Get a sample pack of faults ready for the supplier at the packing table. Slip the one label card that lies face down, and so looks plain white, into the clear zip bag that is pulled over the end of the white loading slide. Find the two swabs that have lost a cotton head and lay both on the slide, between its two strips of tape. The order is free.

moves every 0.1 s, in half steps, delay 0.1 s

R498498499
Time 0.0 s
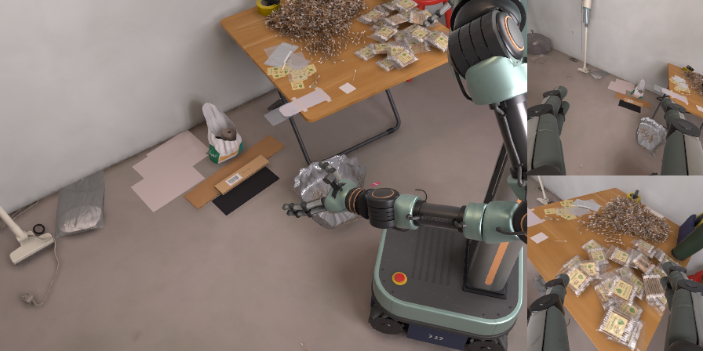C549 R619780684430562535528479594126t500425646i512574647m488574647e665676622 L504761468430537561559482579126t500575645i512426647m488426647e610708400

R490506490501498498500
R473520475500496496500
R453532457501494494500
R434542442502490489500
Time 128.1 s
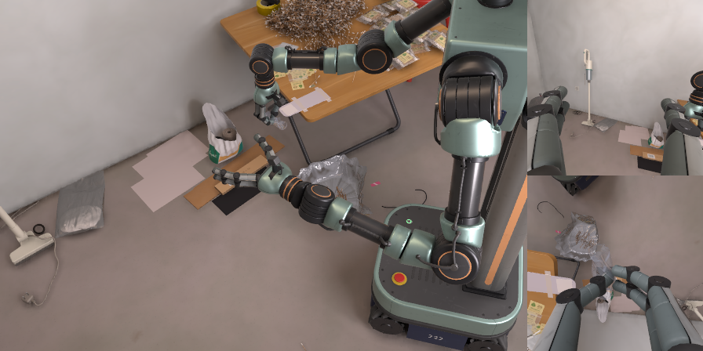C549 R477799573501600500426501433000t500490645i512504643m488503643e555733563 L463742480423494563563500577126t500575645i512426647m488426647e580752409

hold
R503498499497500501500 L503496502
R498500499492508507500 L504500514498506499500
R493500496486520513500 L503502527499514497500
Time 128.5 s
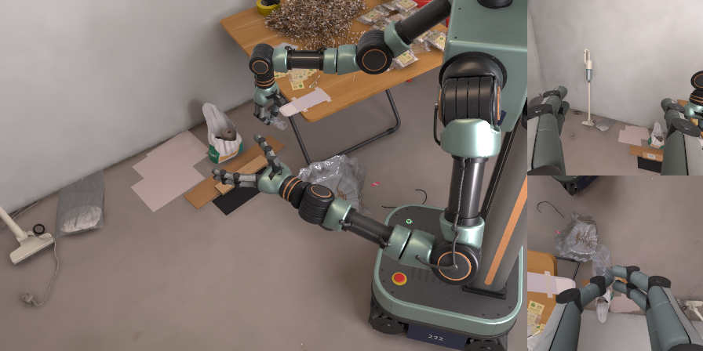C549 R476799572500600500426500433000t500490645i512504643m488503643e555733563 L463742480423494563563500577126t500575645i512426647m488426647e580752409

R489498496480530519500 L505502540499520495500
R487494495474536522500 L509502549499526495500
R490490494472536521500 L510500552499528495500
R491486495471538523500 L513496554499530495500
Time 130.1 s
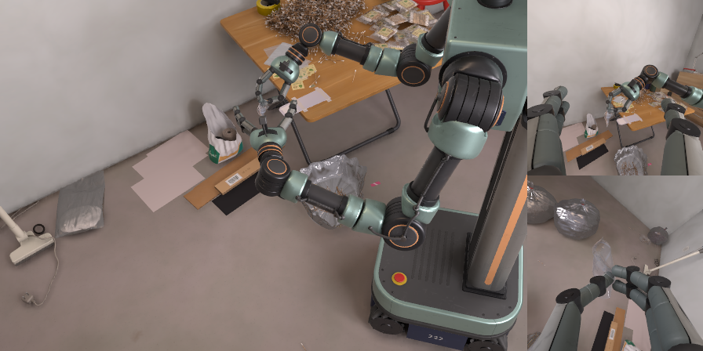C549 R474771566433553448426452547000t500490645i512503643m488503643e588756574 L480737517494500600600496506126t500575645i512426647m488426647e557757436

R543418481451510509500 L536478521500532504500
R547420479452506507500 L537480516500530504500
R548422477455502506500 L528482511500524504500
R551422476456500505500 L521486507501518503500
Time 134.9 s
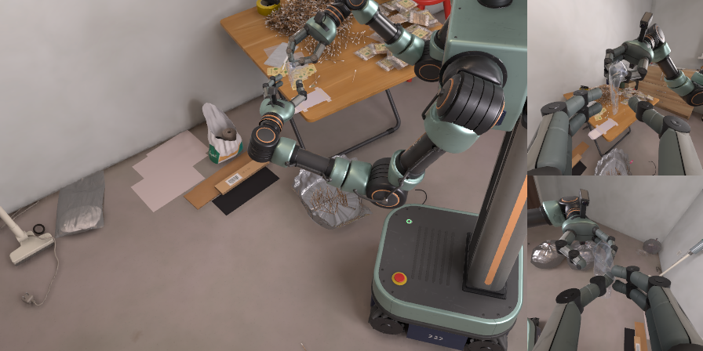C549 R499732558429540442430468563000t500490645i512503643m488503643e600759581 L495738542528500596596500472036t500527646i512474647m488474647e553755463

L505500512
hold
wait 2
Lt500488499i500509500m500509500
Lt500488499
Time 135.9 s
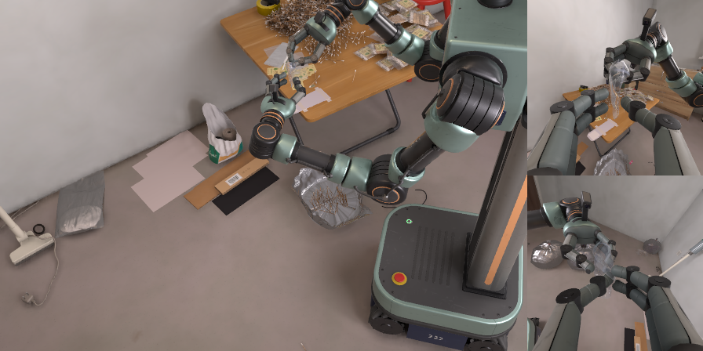C549 R499732558429540442430468563000t500490645i512503643m488503643e600759581 L495739544528500596596500472015t500516645i512484647m488484647e553755465

hold
hold
hold
Lt500493500i500511498m500511498
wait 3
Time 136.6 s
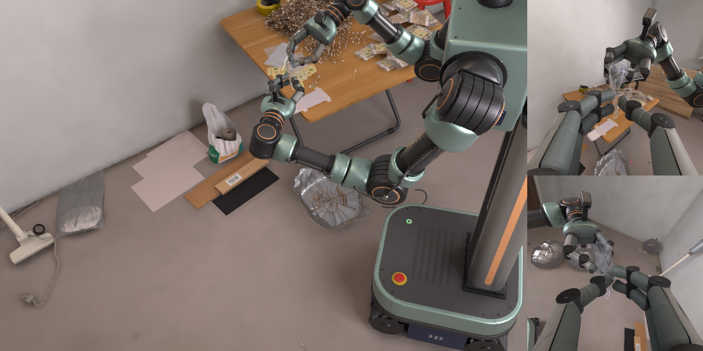C549 R499732558429540442430468563000t500490645i512503643m488503643e600759581 L495739544528500596596500472000t500511646i512493645m488493645e553755465

hold
hold
hold
hold
hold
Lt500497499i500502498m500502498
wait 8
Rt500497500i500512503m500512503
hold
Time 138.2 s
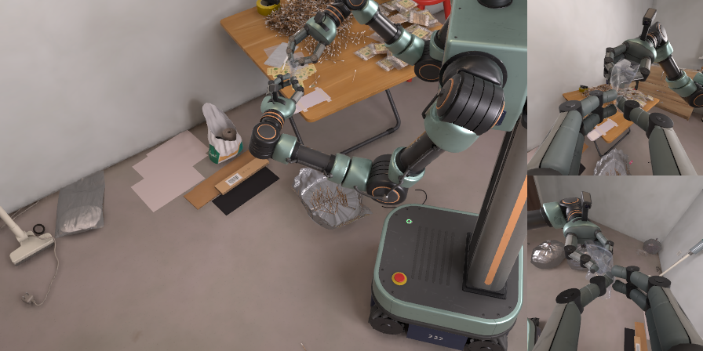C549 R499732558429540442430468563000t500490645i512503643m488503643e600759581 L495739545528500596596500472000t500509646i512495644m488496644e553755465

Ri500513503m500512503
Rt500499500m500508502
Ri500504501 Li500502499
hold
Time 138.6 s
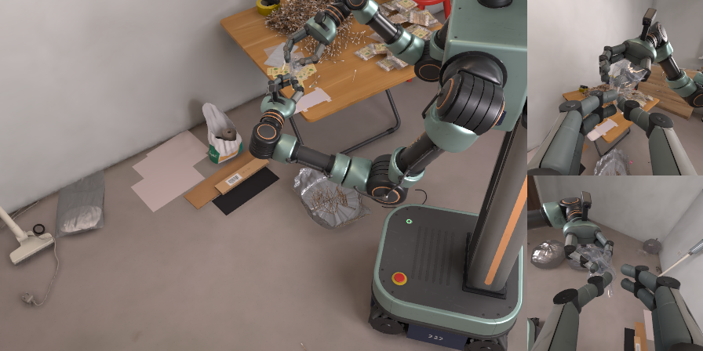C549 R499732558429540442430468563012t500488645i512517646m488516646e600759581 L495739544528500596596500472000t500509646i512495644m488496644e553755465

Rm500501500
hold
hold
R505498503
R510498506
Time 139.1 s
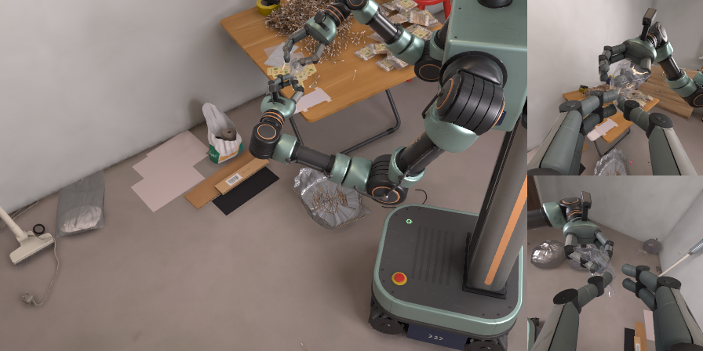C549 R499732558429540442430468563013t500488645i512517646m488518647e600759581 L495739544528500596596500472000t500509646i512496644m488496644e553755465

R515496511
R519496515
R523494520
R525492521
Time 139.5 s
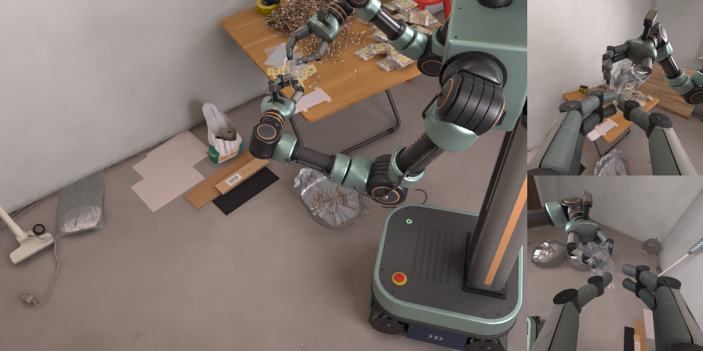C549 R501731560429540442430468563013t500488645i512517646m488518647e604757587 L495739544528500596596500472000t500509646i512496644m488496644e553755465

R524488518
R523484516
R520486509
R513488505
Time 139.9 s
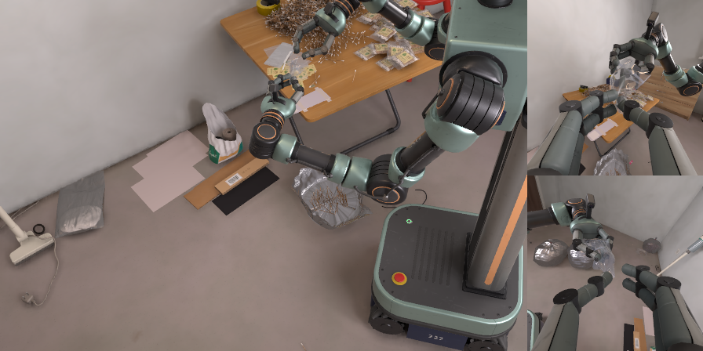C549 R506729565429540442430468563013t500488645i512517646m488518647e611753600 L495739545528500596596500472000t500509646i512496644m488496644e553755465

R506492501
hold
hold
R493518492506496494500t500492500i500501500m500501500 L502526501502498489500
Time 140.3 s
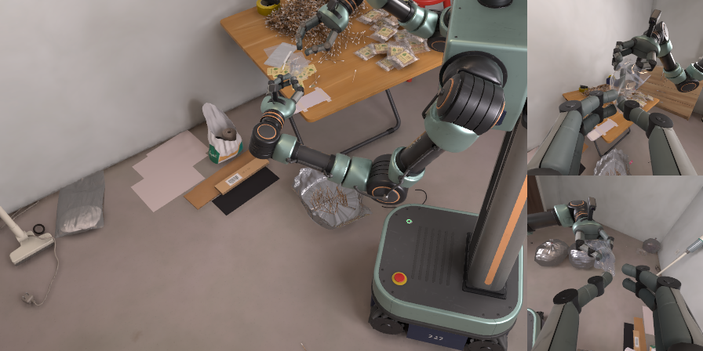C549 R508728566429540442429468563013t500488645i512517646m488518647e613751604 L495739545528500596596500472000t500509646i512496644m488496644e553755465

R486538485513494489500t500484500i500510500m500509500 L504552505500498479500
R481546480516492484500t500477500i500518500m500518500 L504566505499498474500
R483548481517492482500t500474500i500524500m500524500 L501566505499498474500
R483546481516492484500t500478500i500523500m500523500 L501566505501498475500
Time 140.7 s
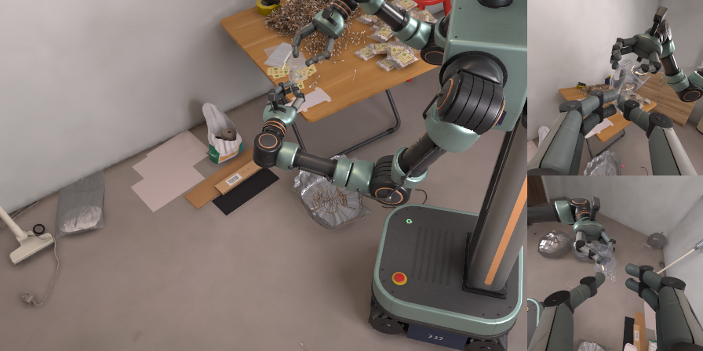C549 R505735564435549443425468558035t500473646i512525647m488525647e605756593 L496748546527497596595488473000t500509646i512496644m488496644e555756465

R483546481518492485500i500515500 L503562506501498475500
R483546481518492485500 L504562505499496474500
R483546481516492484500t500497500 L504564505498496476500
R483546481516492484500 L503564506498498476500
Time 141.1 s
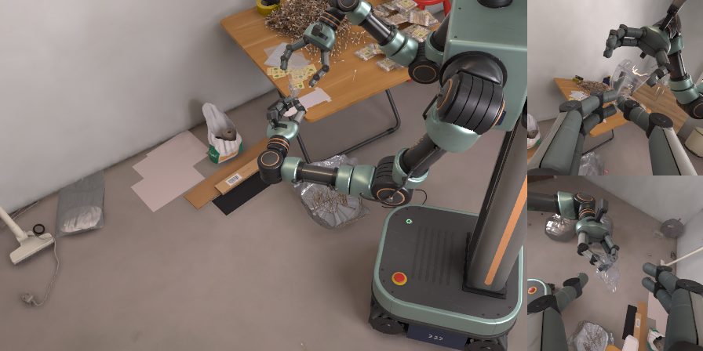C549 R501746560445563446418470549077t500452646i512547647m488547647e595758576 L496762547524491597592469474000t500509646i512496644m488496644e556756465

R483546481516492484500 L503564506499498474500
R483546481516492484500 L503562506499498474500
R485544482516492484500 L503564506500498477500
R489532487513494489500 L503560506500498477500
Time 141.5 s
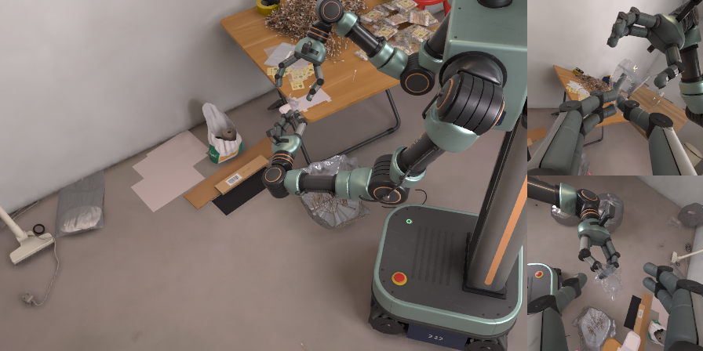C549 R498757556456575451412475541079t500451646i512547647m488548647e587756563 L496776549520487597584452476000t500509646i512496644m488496644e554755466

R497514494 L501556505499498478500
R501500498503500499500 L502538504497498485500
hold
hold
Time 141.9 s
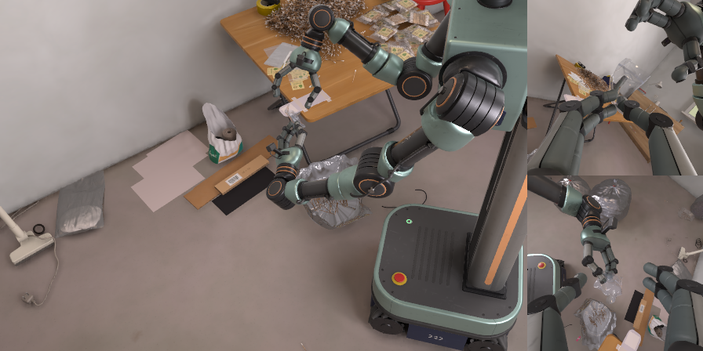C549 R496762554462580455410478537079t500451646i512547647m488548647e584755558 L496788550517484597576440477000t500509646i512496644m488496644e546750468

hold
hold
hold
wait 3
R502500501t500493500i500507500m500506500 L498492480
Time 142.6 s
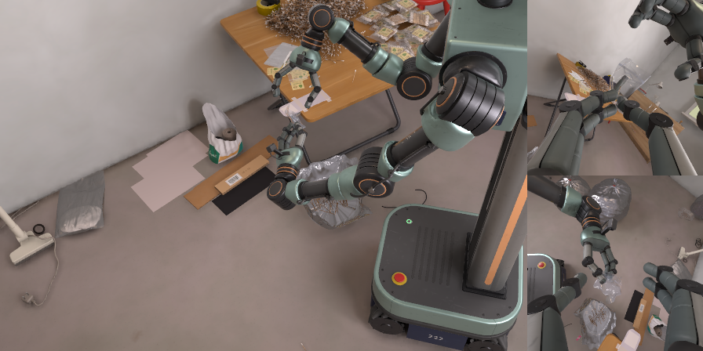C549 R496761554462580455410477537079t500451646i512547647m488548647e584755558 L496788550517484597576439477000t500509646i512496644m488496644e546750468

Rt500485500i500515500m500515500 L494488462
Rt500478500i500522500m500518500 L497492468
Rt500481500i500516500m500516500
R502498501t500489500i500510500m500510500
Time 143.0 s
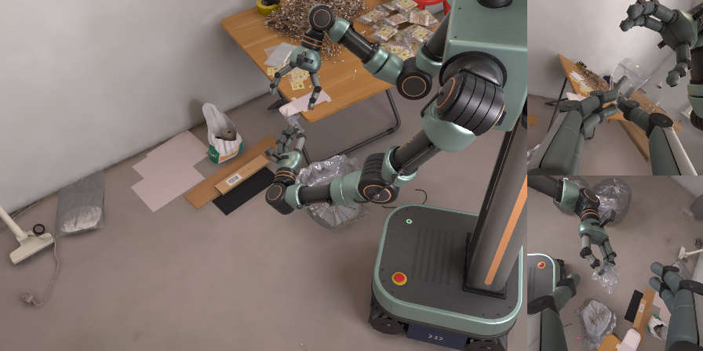C549 R496762554462580455410477537107t500437646i512561647m488561647e584755558 L495787545517485597576439477000t500509646i512496644m488496644e548753465

Rt500495499i500506499m500508499 L502496501
hold
hold
R509498521i500501500 L497494477
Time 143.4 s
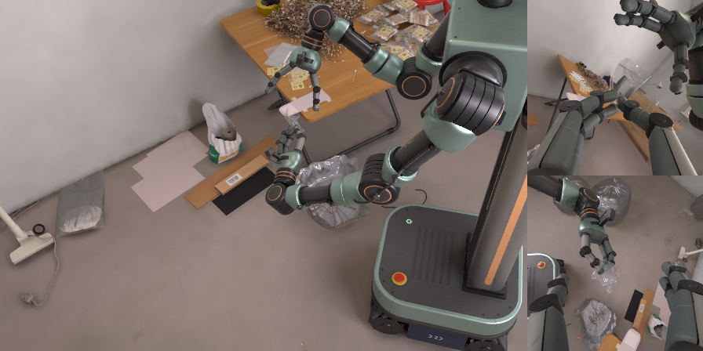C549 R496762554462580455410477537126t500426646i512573647m488573647e584755559 L495787545517485597576439477000t500509646i512496644m488496644e548753465

R516498544501502498500 L492488458
R522502566 L490486448
R524508574504504498500 L489488450
R523526569508510493500 L489488450
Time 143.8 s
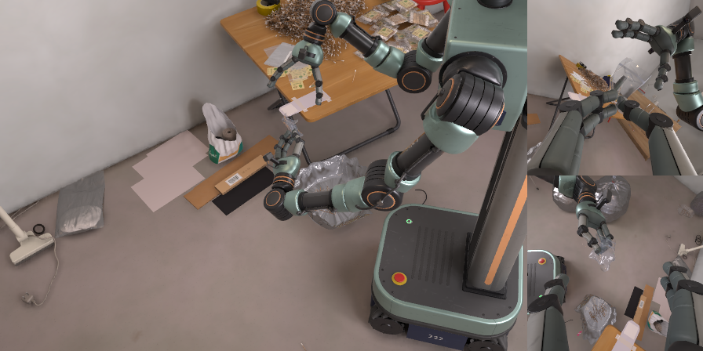C549 R499762563462581456410478537126t500425645i512574646m488573646e586756569 L494785537517485597576439477000t500509646i512496644m488496644e550754460

R517546556515518490500 L491486451
R510560543519524488500 L490486448
R506568534521526487500 L491486451
R502574529523528488500 L495492469
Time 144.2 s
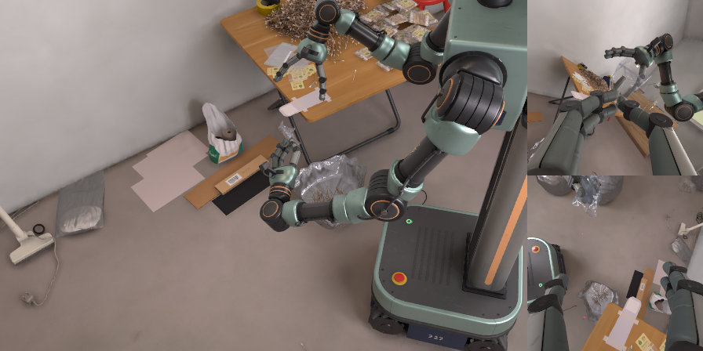C549 R502771576463587468414480546126t500425645i512574646m488574646e592757576 L491783527517485597576439478000t500509646i512496644m488496644e551755453

R500578528525530489500
R500578528526530492500
R499580530526530492500
R499580530525530493500
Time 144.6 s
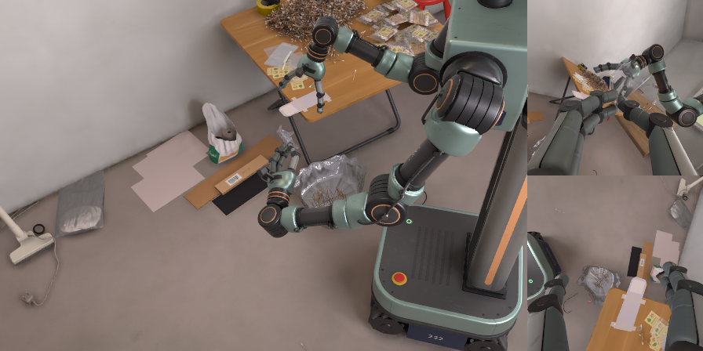C549 R502789583466594492423477560126t500425645i512574647m488574646e594759566 L491782523517485597576439477000t500509646i512496644m488496644e551755451

R498580531525530496500
R497580533524528498500
R495582532525528501500
R495580532524526502500
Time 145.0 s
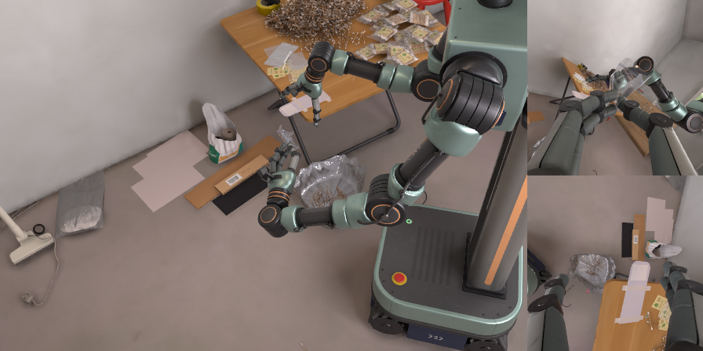C549 R501807591470594516437468571126t500425645i512574647m488574646e595759560 L491782523517484597576439477000t500509646i512496644m488496644e551755451

R495578529524526502500
R493564524520522502500
R496548516514516503500
R498532511510510503500
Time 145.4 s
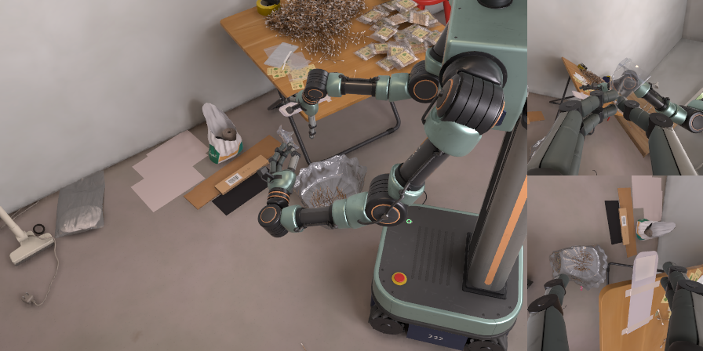C549 R500823598474589537451455575126t500425645i512574647m488574646e591758558 L491782523517484597576439477000t500509646i512496644m488496644e551755451

R500518507506506501500
R500508504
hold
hold
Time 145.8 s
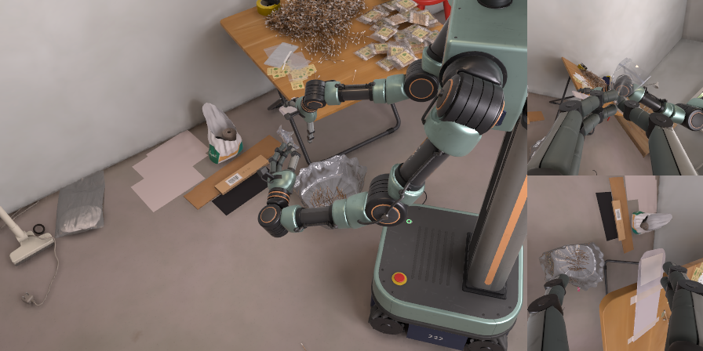C549 R499829600475587543455451575126t500425645i512574647m488574646e589757558 L491782523517484597576439477000t500509646i512496644m488496644e551755451

hold
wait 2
R503502499501500503500
R500504500
R500506500
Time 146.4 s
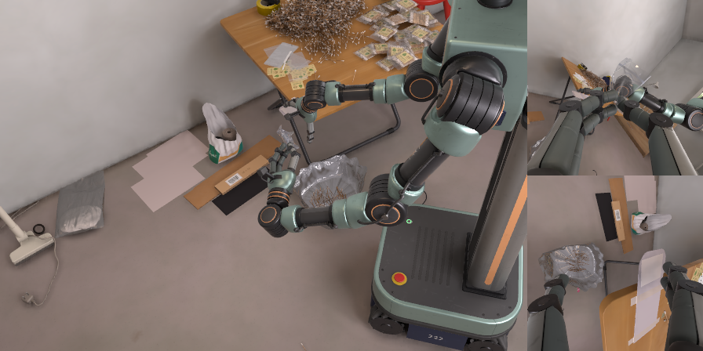C549 R499829600474587543456450574126t500425645i512574647m488574646e589757558 L491782523517484597576439477000t500509646i512496644m488496644e551755451

R500506500
R500506500
R498504499
R500504500
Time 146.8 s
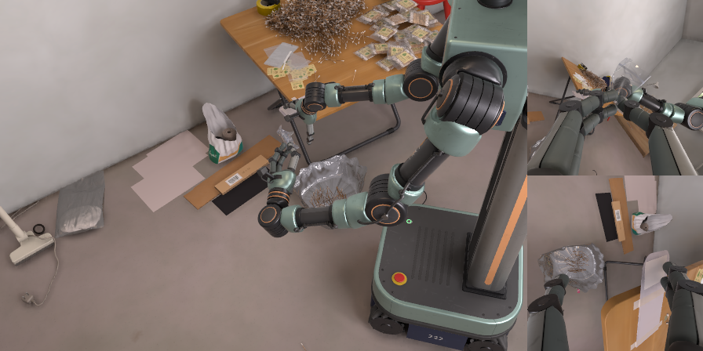C549 R499831600474587543456450575126t500425645i512574647m488574646e588757559 L491782523517484597576439477000t500509646i512496644m488496644e551755451

R501506498
R502506501
R500504500
R503504499
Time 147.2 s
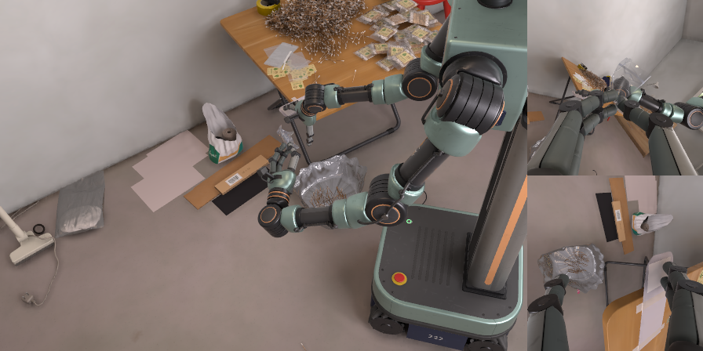C549 R498832600474586543456450574126t500425645i512574647m488574646e588757559 L491782523517484597576439477000t500509646i512496644m488496644e551755451

R503506499
R503508499
R502496501m500498501
Rm500497502
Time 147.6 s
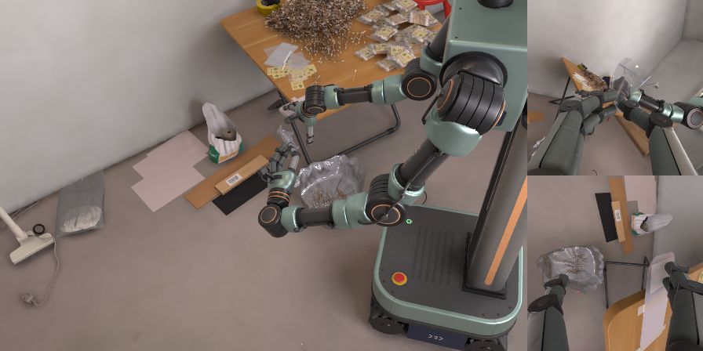C549 R498833600474586544456449574126t500425645i512576646m488576645e587757559 L491782523517484597576439477000t500509646i512496644m488496644e551755451

Ri500498501
Rm500499501
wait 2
R501500498
R501502498m500498500
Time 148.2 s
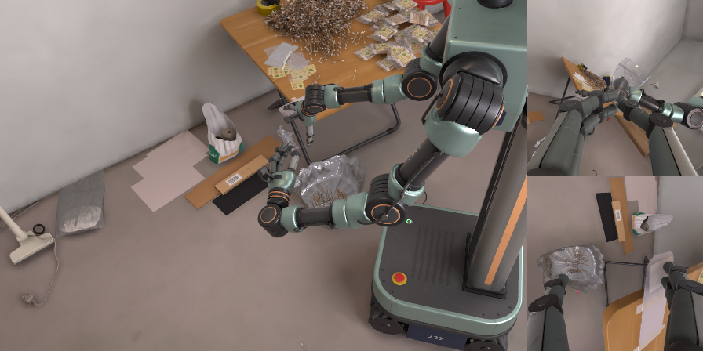C549 R498832600474586543456450574126t500425645i512575646m488575647e588757559 L491782523517484597576439477000t500509646i512496644m488496644e551755451

R504502500
R514502503500502500500
R529502505i500498501m500497501
R541502505500504500500
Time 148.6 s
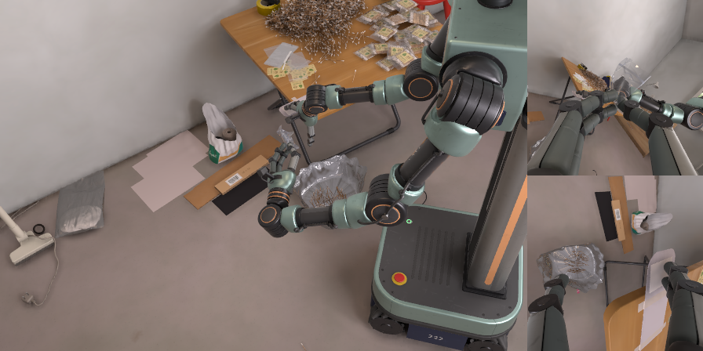C549 R500833600474586544457449574126t500425645i512575646m488575646e589757559 L491782523517484597576439477000t500509646i512496644m488496644e551755451

R550502501i500497501
R552500493498504499500
R555502488m500496502
R552502486498504499500i500497501
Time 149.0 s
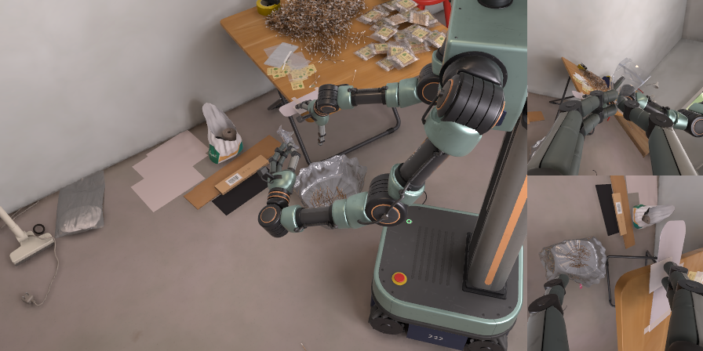C549 R510833600475586545459449575126t500425645i512575646m488575646e598760557 L491782523517484597576439477000t500509646i512496644m488496644e550755451

R552502486i500496501
R554502490m500495502
R555502492498504499500m500495502
R556502495
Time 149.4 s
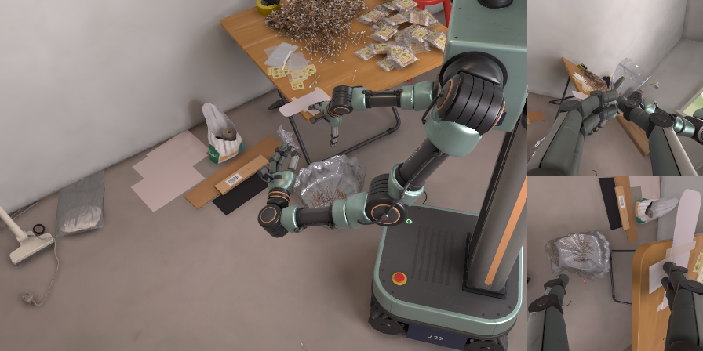C549 R521833598476586545460449576126t500425645i512574646m488575646e608761553 L491782523517484597576439477000t500509646i512496644m488496644e550755451

R554502499
R556502502m500495502
R555502509498502499500i500497502
R555502513
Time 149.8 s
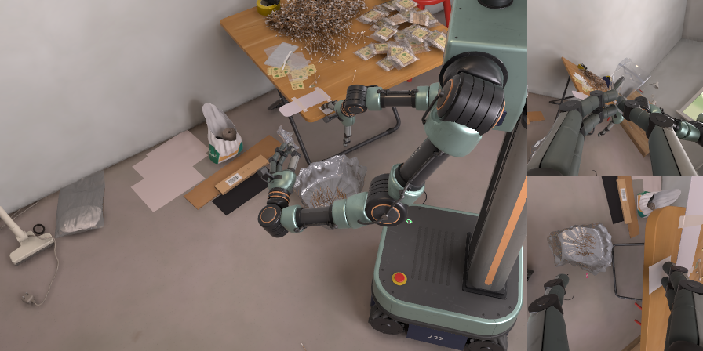C549 R532833598476586545461449577126t500425645i512574646m488575646e619762551 L491782523517484597576439477000t500509646i512496644m488496644e550755451

R554502515
R554502519m500495502
R548502521
R536502518i500497501m500495502
